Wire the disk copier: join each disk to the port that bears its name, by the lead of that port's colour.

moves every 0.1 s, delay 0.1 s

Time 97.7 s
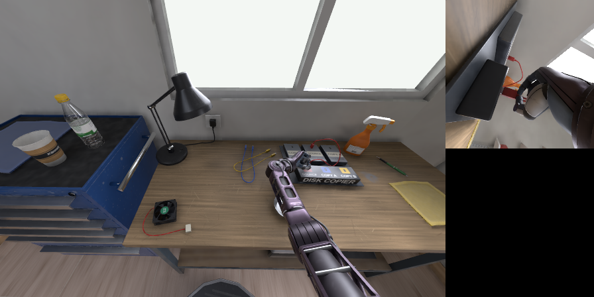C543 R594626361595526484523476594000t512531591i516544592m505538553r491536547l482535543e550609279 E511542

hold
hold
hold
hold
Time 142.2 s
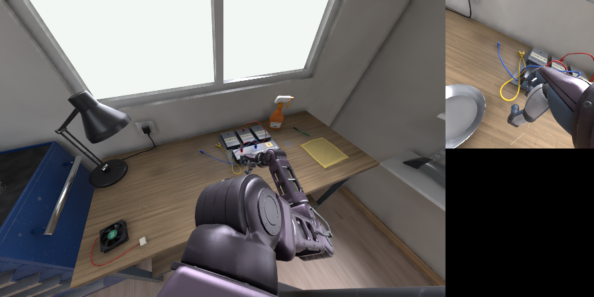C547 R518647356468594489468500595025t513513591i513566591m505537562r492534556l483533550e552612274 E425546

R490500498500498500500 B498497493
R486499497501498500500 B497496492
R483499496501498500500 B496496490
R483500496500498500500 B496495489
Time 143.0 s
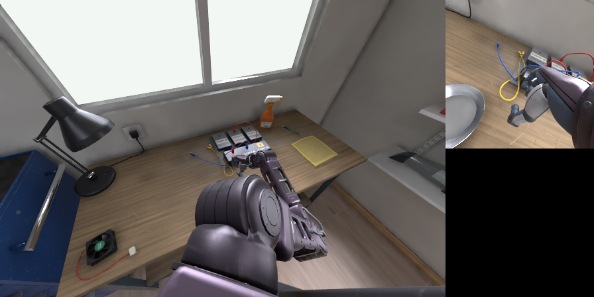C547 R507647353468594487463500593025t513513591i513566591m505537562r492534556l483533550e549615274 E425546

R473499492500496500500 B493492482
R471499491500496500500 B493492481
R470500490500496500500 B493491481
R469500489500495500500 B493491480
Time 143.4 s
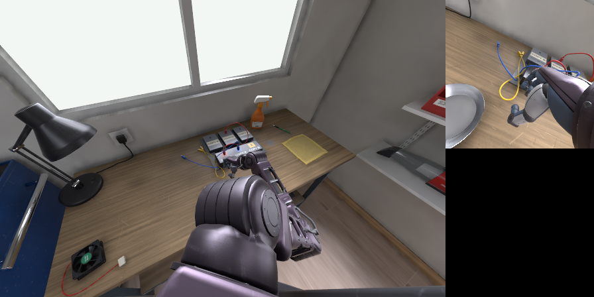C547 R496647350469594485457500590025t513513591i513566591m505537562r492534556l483533550e545617275 E425546

R468500489500495500500e486509502 B492490479
R467499488500495500500 B492490478
R466500487500495500500 B491490478
R466500486500495500500 B491490477
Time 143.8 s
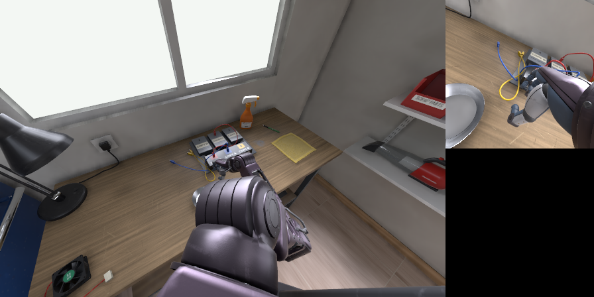C547 R484647346470594483451500587025t513513591i513566591m505537562r492534556l483533550e540621275 E425546

R465500485500495500500 B491489477
R465499484500495500500 B491489476
R465500484500494500500 B491489476
R465499482500494500500 B491489475
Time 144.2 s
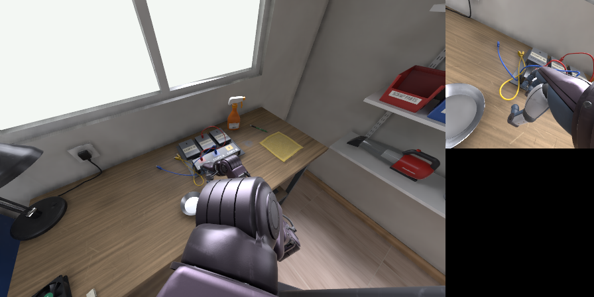C547 R471647340472594482446500584025t513513591i513566591m505537562r492534556l483533550e534624276 E425546

R465500481500494500500 B491489475
R465499481500495501500 B491489476
R466500481500495501500 B490489476
R467500480500495500500 B490489476
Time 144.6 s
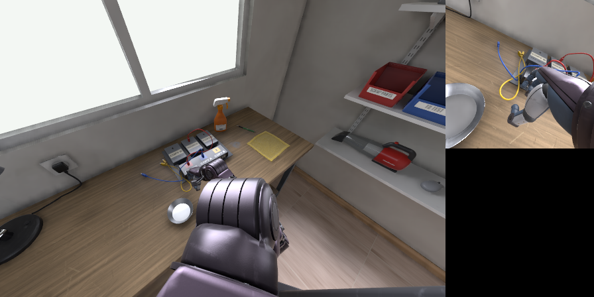C547 R457647333473594480439500580025t513513591i513566591m505537562r492534556l483533550e527627276 E425546

R468500479500494500500 B491489476
R468499479500494500500 B491489476
R469500480500495500500 B491490477
R470500480499495500500 B492490478
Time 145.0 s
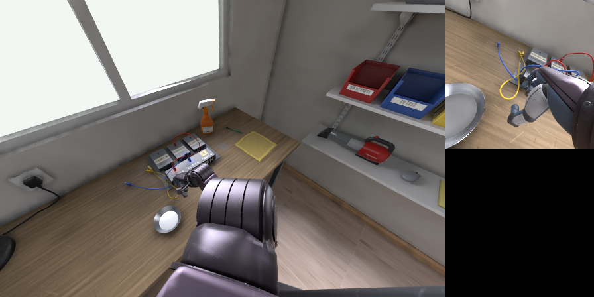C547 R445647325475594478433500575025t513513591i513566591m505537562r492534556l483533550e520629276 E425546

R471499479500495500500 B492490478
R472499479500495500500 B492490478
R475500480500495500500 B492491479
R476500480500496500500 B493491481
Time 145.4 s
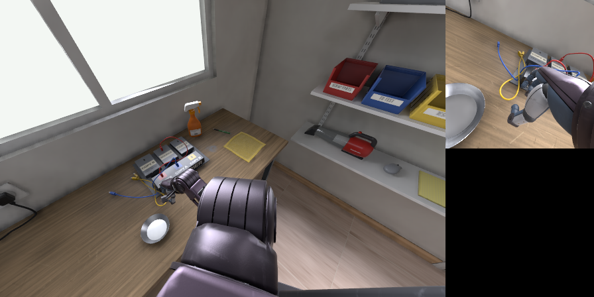C547 R434647317476594476429500570025t513513591i513566591m505537562r492534556l483533550e512631275 E425546

R477500481500496500500 B493492482
R478500481500496500500 B494492483
R480500483500496500500 B494493484
R482500484500497500500 B494493485
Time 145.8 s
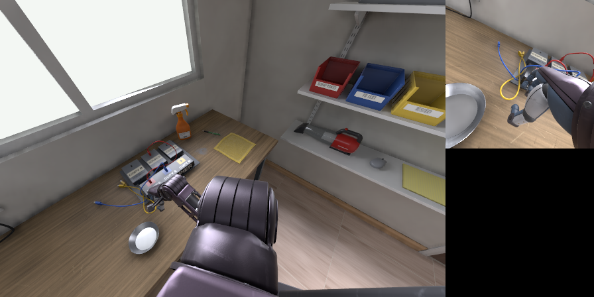C547 R425647309478594474425500566025t513513591i513566591m505537562r492534556l483533550e506631273 E425546

R483499485500497500500e486501493 B495494486
R486499485500497500500 B495494487
R487500487500497500500 B496495489
R489500489500498500500 B496495490
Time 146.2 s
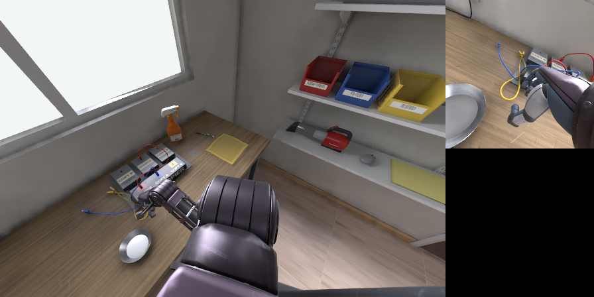C547 R419647304479594474422500563025t513513591i513566591m505537562r492534556l483533550e501632270 E425546

R490500490500498500500 B497496491
R491500491 B497497493
R493500493500499500500 B498498495
R495500494 B499498496
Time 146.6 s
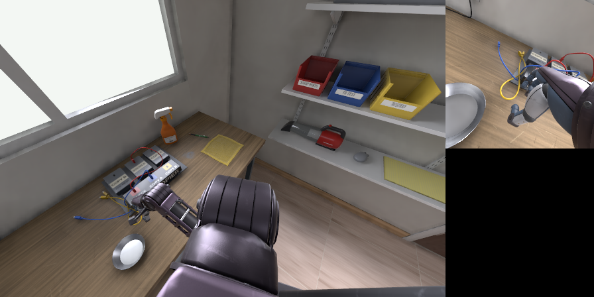C547 R416647300479594473421500561025t513513591i513566591m505537562r492534556l483533550e498632269 E425546

R497500497500499500500
hold
hold
hold
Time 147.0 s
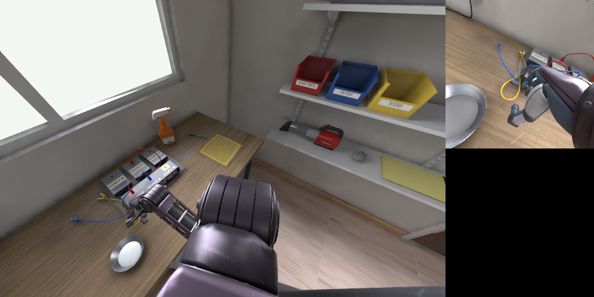C547 R415647299480594473420500560025t513513591i513566591m505537562r492534556l483533550e498632269 E425546

R500499499
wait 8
R500500499
hold
R501500499
hold
hold
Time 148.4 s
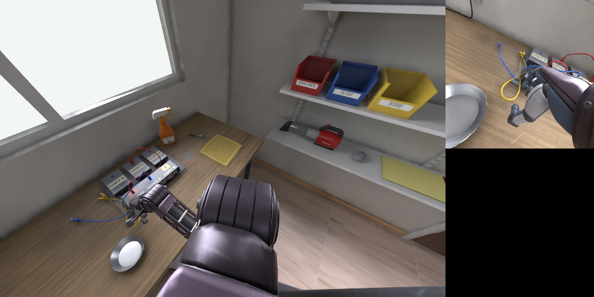C547 R415647299480594473420500560025t513513591i513566591m505537562r492534556l483533550e498632269 E425546

hold
E508500
E532500
E565500
E594500
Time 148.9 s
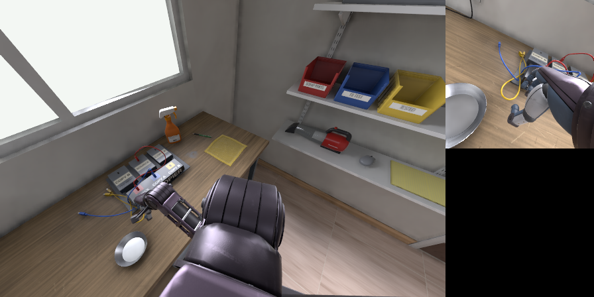C547 R424647308477594475428500569025t513513591i513566591m505537562r492534556l483533550e503632268 E431546

E610500
E606500
E584500
hold
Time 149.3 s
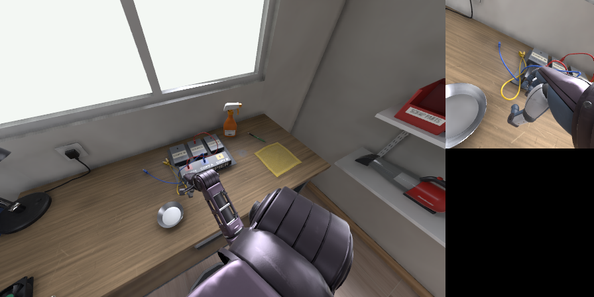C547 R465647331468594488464500593025t513513591i513566591m505537562r492534556l483533550e519632261 E457546

hold
R499500500
hold
hold
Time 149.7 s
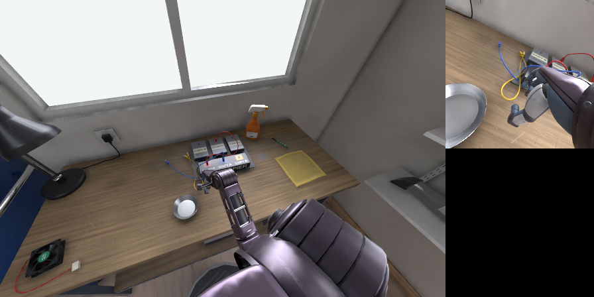C547 R473647333467594490472500596025t513513591i513566591m505537562r492534556l483533550e522632259 E461546

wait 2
R495508498t500504500i500495500e506500499
R491517496e511500499
R489523495i501495500e514500499
R489524496i501496500e513500500
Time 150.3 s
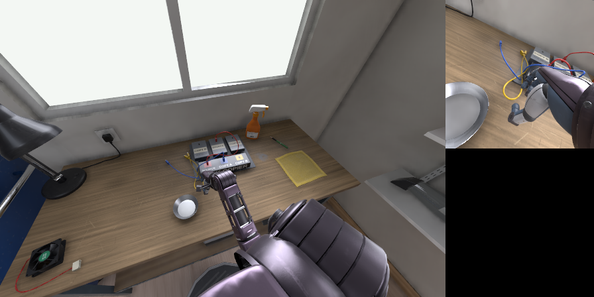C547 R471652333468594490472500596020t513516591i514562591m505537562r492534556l483533550e525632259 E461546

R492521497i500498500e512500501
R495516498t501502500i500499500e509500501
R498509499t500501500i500498500e506500501
Rt501506498i501493498m500500499r500500498l500500499
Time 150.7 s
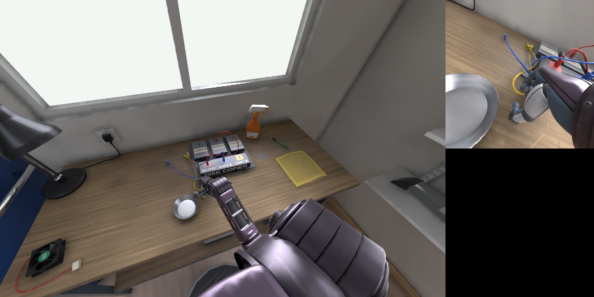C547 R469659332468594490472500596017t514518591i514559591m505537562r492534556l483533550e529632260 E461546

Rt500502499i500498499m500500501r500499500l500499500
Rt501500500i499502500m500500501
Rt500498501i499504501
R499500499501499498500t500503501i500496501e503499503
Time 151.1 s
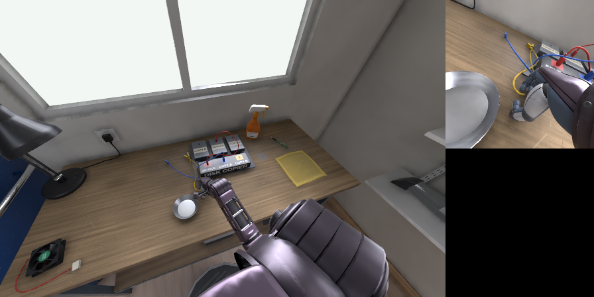C547 R469660332467594490472500596014t514520590i514557591m505536563r492533555l482532550e529632260 E461546

R498500499502498493500i500496501e507499510
R498500500504496489500t500504500i500495500l500501500e509498516
R497500500505495487500t501504500i501495500e509497520
R498500499504495487500i501495500e508497519
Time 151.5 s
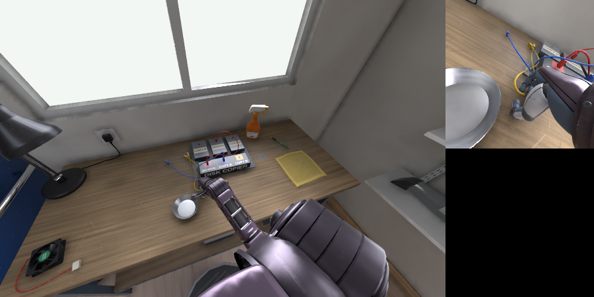C547 R469660332477597493468500595008t514524591i515553592m505536563r492533555l482533550e532631265 E461546

R498500499503496489500t500502500i500495500e505497517
R499500499502498493500t500502500i501495500
R499500499501499497500t500503500i501495500
Ri501495500
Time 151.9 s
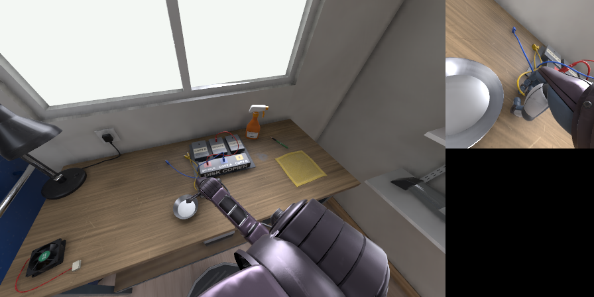C547 R469660331490599496464500593002t515527591i516547592m505536563r492533555l482533550e533630269 E461546

R499500500t500504500i500495499
Rt499504500i500495499
Rt500505500i501496499
Rt500504500
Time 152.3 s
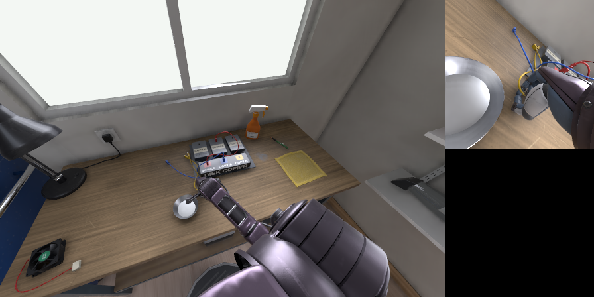C547 R468660332490599496464500593000t514531591i516541592m505536563r492533555l482533550e533630269 E461546

Rt500505500
Rt500505499
Rt500506499
hold
Rt501506499
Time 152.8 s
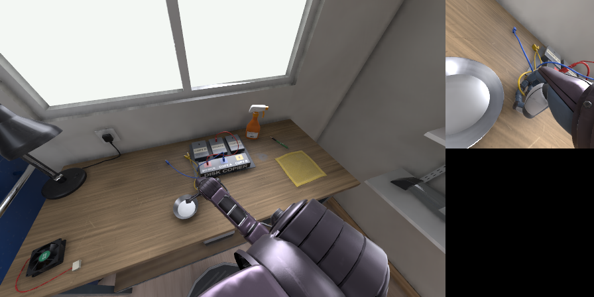C547 R468660332490599496464500593000t514535592i517542593m505537563r492533555l482533550e533630270 E461546

Rt501506499i499498499
Ri499498498
Rt501505496i500494495m500500499
Rt503511492i503487491m500500497r500500498l500500498
Rt503517488i504483487r500500497
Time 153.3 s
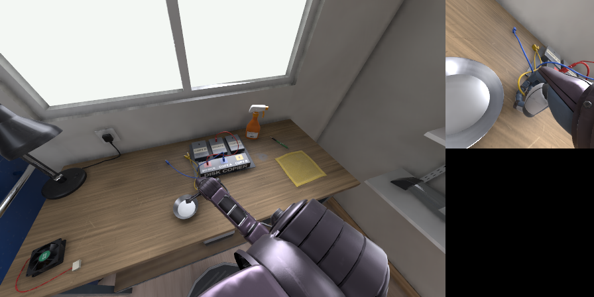C547 R468660332490599496464500593000t514535591i516543592m505537562r492533555l482533550e533630270 E461546

Rt504518488i504483487m500500497
Rm500500497r500500497l501500498
hold
Rm500500497r500500498l500500498
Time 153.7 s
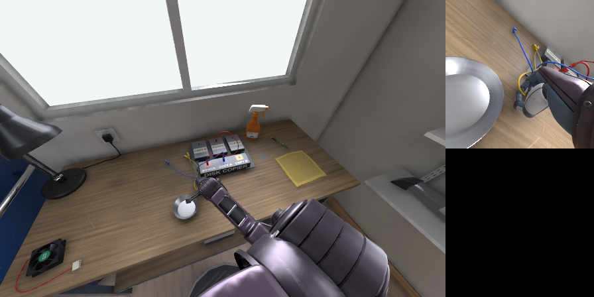C547 R468660332490599496464500593000t514535591i516542592m505537557r492533551l483533546e532630270 E461546

Rr500500498l500500498
Rm500500497r500500498
Rr500501498l500500498
Rm500500498
Rm500501498r499501499l500501499
Rr499501499l500501499
R500499498
R502493494499499501500r500501499l500501499
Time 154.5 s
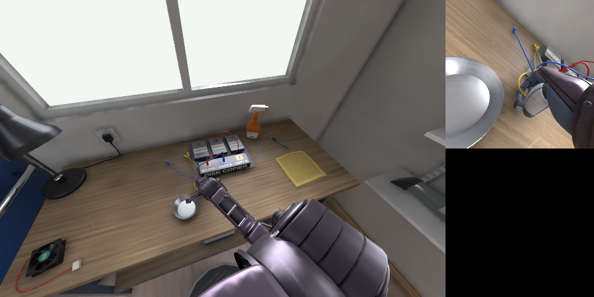C547 R468660332490599496464500593000t514535591i516542592m506538553r491535548l482534544e533630269 E461546

R506487489499498502500r500501499
R509484484497496505500r500501499
R511485480495495507500
R512485479494494509500r500501500
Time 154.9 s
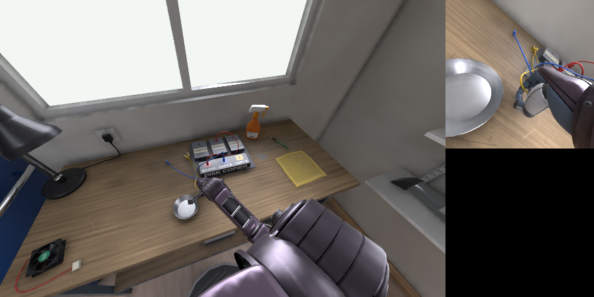C547 R471655327486599493461501592000t514536591i516542592m506538553r492536547l482535543e538630267 E461546

R512483481494493509500e529493498
R510480483494493509500e532490506
R509476486494493509500e535486515
R507473489494494509500e537482522
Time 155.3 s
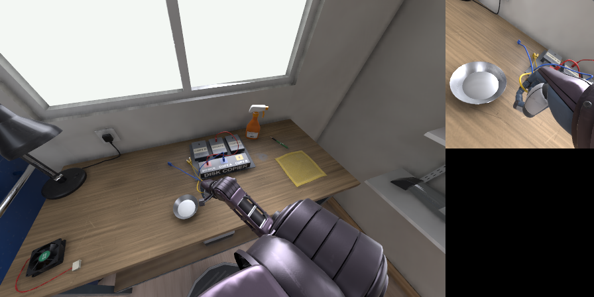C547 R475648319475595483452503588000t514536591i516542592m506538553r492536547l482535543e550626268 E461546

R506471492494494509500e537477528
R505470494494494508500e536472532
R505469496494493508500e533470531
R504468496494494508500e525474524
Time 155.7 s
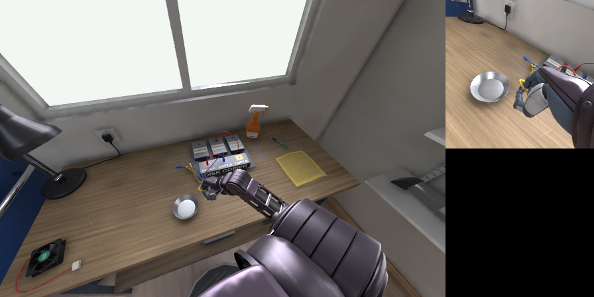C547 R478636316466590474445504583000t514536591i516543592m506538553r492536547l482535543e564616280 E461546

R504468496494494508500e518481516
R504468496495494508500
R504468496495494509500
R504468497495494508500
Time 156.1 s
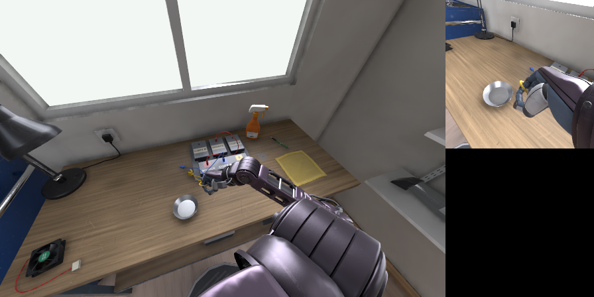C547 R480623314459584464438503578000t514536591i516543592m506538553r492536547l482535543e570609285 E461546

R503469497494494508500
R503469497494494508500
R503470496495494508500
R503473496496495507500
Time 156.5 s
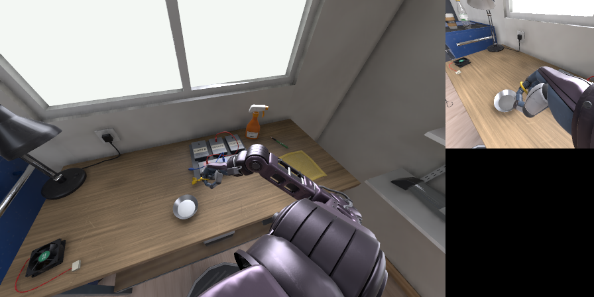C547 R481610313454576454431502573000t514536591i516543592m506538553r492536547l482535543e573604289 E461546

R502478497496496506500
R501487498
hold
hold
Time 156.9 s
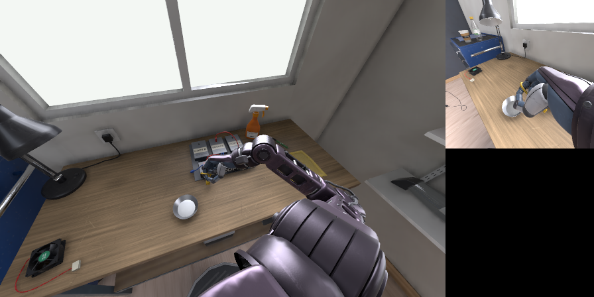C547 R482603312451571449428500570000t514536591i516543592m506538553r492536547l482535543e574603290 E461546

hold
hold
hold
hold
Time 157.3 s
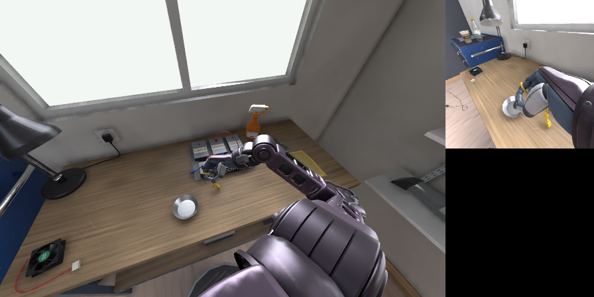C547 R482603312451571449428500569000t514536591i516543592m506538553r492536547l482535543e574603290 E461546

hold
hold
hold
hold
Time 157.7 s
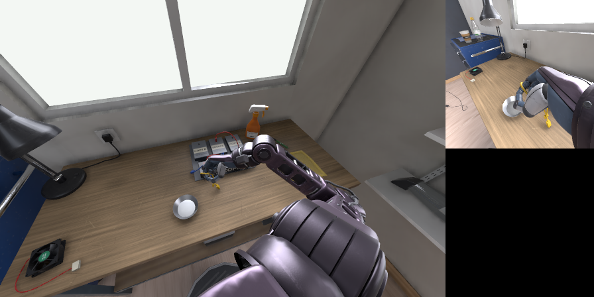C547 R482603312451571449428500569000t514536591i516543592m506538553r492536547l482535543e574603290 E461546

hold
hold
hold
hold
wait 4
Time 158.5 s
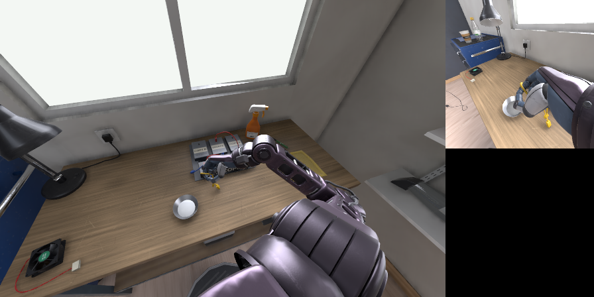C547 R482603312451571449428500569000t514536591i516543592m506538553r492536547l482535543e574603290 E461546

hold
hold
hold
hold
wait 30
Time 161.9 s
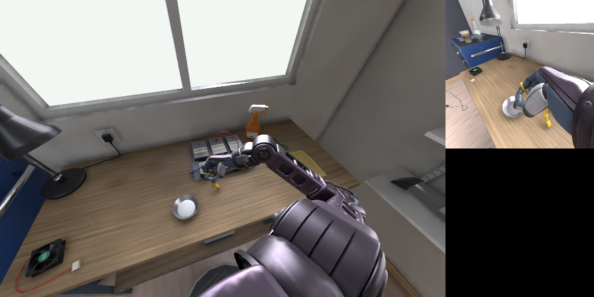C547 R482603312451571449428500569000t514536591i516543592m506538553r492536547l482535543e574603290 E461546

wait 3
R499497500
R499492500e499494499
R499486499e499487499
R498480499e500481499
R498476499e500477501
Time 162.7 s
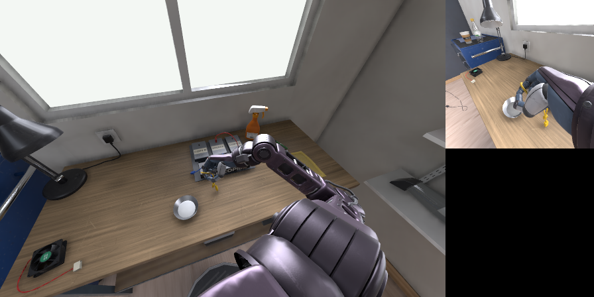C547 R482603312451571449428500570000t514536591i516543592m506538553r492536547l482535543e574602290 E461546

R499472499e500475502
R499473499e501475501
R499475499e501476500
R499477499e501477499
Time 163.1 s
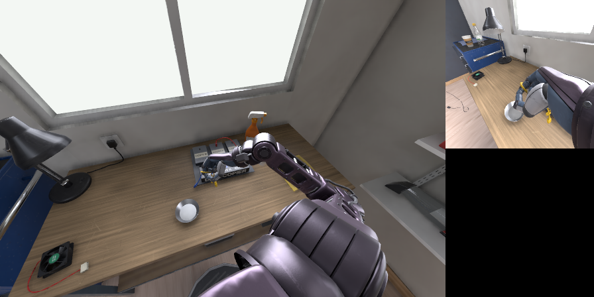C547 R482601312451571449428500570000t514536591i516543592m506538553r492536547l482535543e574601291 E461546

R499477499e500478499
R499476499e500477499
R499476499e500476499
R499476499e501476499
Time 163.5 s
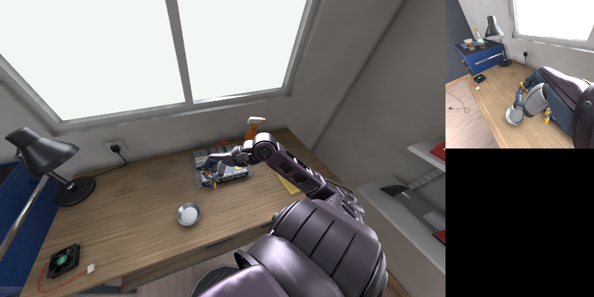C547 R482601312451571449428500570000t514536591i516543592m506538553r492536547l482535543e573601291 E461546

R499476499e501477500
R499478499e501478499
R499478499e500478499
R499477499e500477499
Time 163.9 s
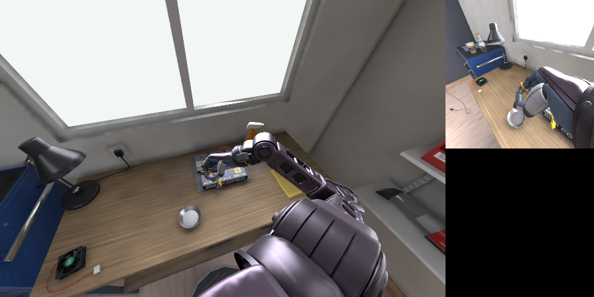C547 R482601312451571449428500570000t514536591i516543592m506538553r492536547l482535543e574601291 E461546

R498476499e500477500
R498477499e500477500
R499478499e501478499
R499479500e501478498
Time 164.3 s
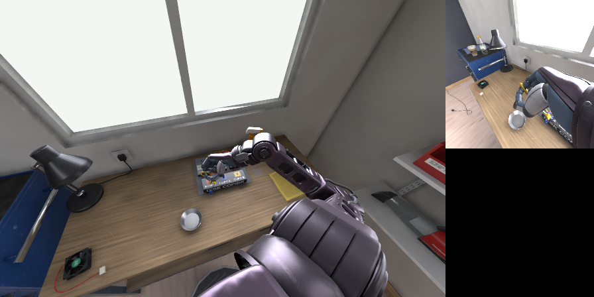C547 R482601312451571449428500569000t514536591i516543592m506538553r492536547l482535543e573602291 E461546

R499480499e500478497
R499483499e500480495
R499488499e500486496
hold
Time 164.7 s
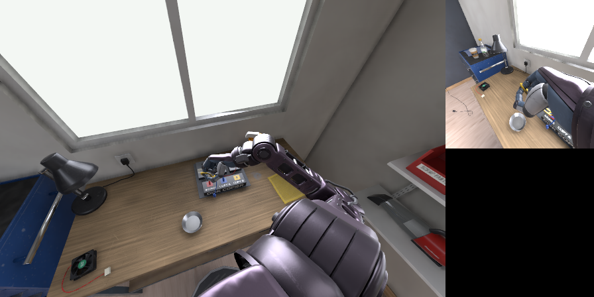C547 R482603312451571449428501569000t514536591i516543592m506538553r492536547l482535543e573603290 E461546

hold
hold
hold
hold
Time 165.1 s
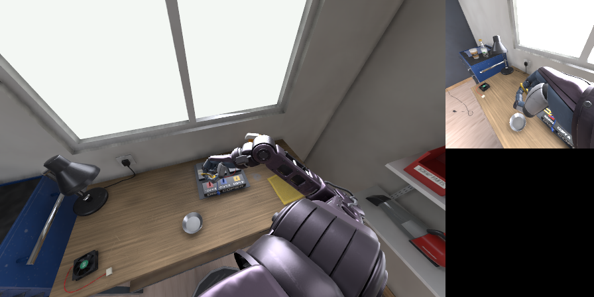C547 R482603312451571449428500570000t514536591i516543592m506538553r492536547l482535543e573603290 E461546

hold
hold
hold
hold
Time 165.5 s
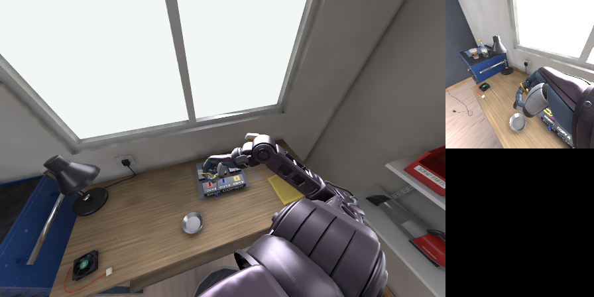C547 R482603312451571449428500569000t514536591i516543592m506538553r492536547l482535543e573603290 E461546

hold
hold
hold
hold
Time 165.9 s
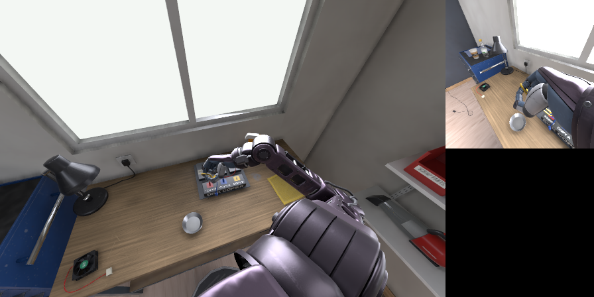C547 R482603312451571449428500570000t514536591i516543592m506538553r492536547l482535543e573603290 E461546

hold
hold
hold
hold
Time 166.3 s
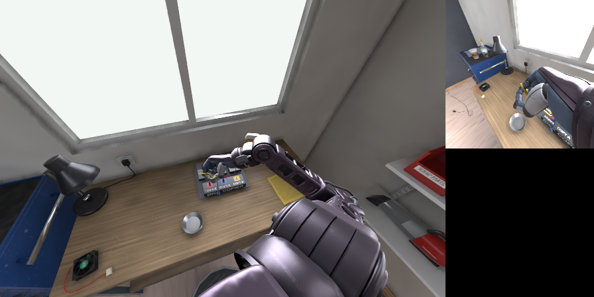C547 R482603312451571449428500569000t514536591i516543592m506538553r492536547l482535543e573603290 E461546

hold
hold
hold
hold
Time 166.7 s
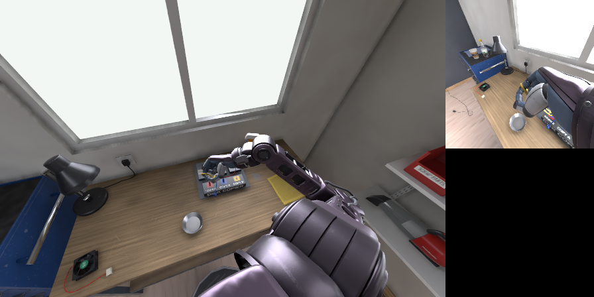C547 R482603312451571449428500569000t514536591i516543592m506538553r492536547l482535543e573603290 E461546

hold
hold
hold
hold
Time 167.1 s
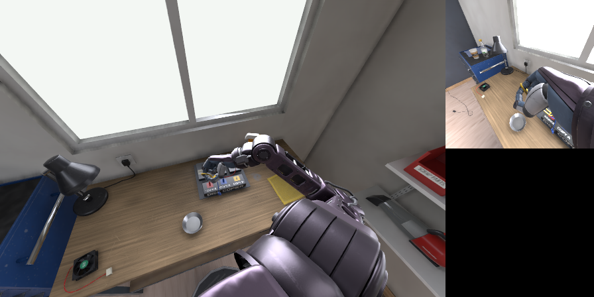C547 R482603312451571449428500570000t514536591i516543592m506538553r492536547l482535543e573603290 E461546

hold
hold
hold
hold
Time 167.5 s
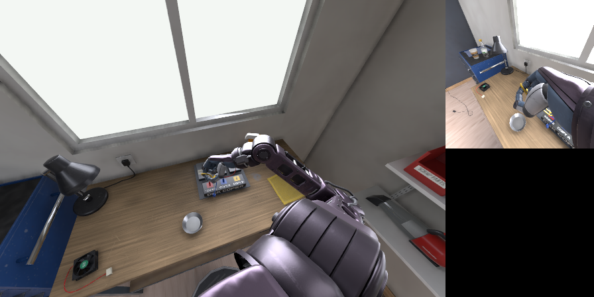C547 R482603312451571449428500570000t514536591i516543592m506538553r492536547l482535543e573603290 E461546

hold
hold
hold
hold
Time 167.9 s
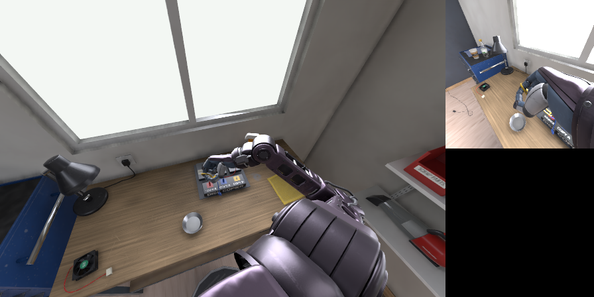C547 R482603312451571449428500570000t514536591i516543592m506538553r492536547l482535543e573603290 E461546

R496498494500497501500
R494497489499494501500
R491496485498491501500
R490496483497490501500
